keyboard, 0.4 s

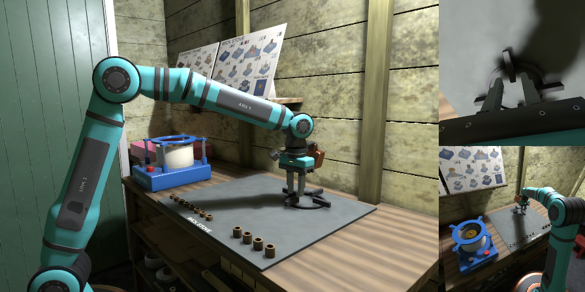R 243 332 906, 0 100 0, -58 0 81, 32. Camera 391, -1 18 98, 100 4 0

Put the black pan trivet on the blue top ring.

> f13
